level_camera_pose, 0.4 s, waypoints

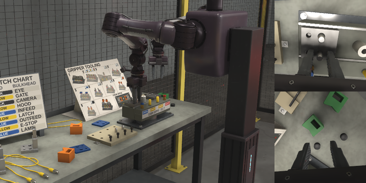R 128 496 2251, 0 100 0, 99 0 12, 38. L 6 540 1898, 0 100 -1, 62 0 79, 26. Base. Camera 657, 0 25 97, 100 -1 0
R532624813500600500599500512038 L501635724500600499562500579026 B500500500

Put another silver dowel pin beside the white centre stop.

L500628722500600500560500580026
